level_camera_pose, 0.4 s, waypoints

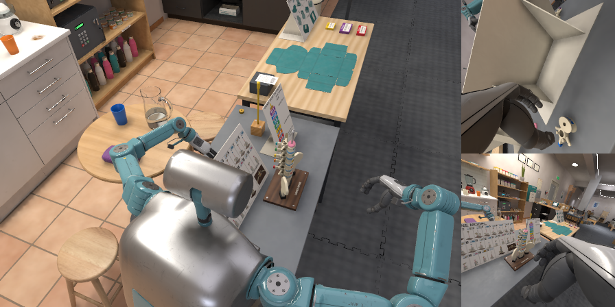R 385 870 647, -47 88 10, 4 -9 100, 53, tips 15 12 125, 24 81 125, 6 81 125. L -144 1163 1140, 23 91 34, -83 0 55, 52, tips 15 -13 124, 24 -80 125, 6 -80 125. Base. Camera 1988, -3 71 70, 100 4 0
R596717412453588510504491600053t500500500i500500500m500500500 L464791535523591534417500555052t500500500i500500500m500500500 B500500500

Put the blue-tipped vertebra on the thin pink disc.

Rm500499500 L464802535532588535426500568051i500501500
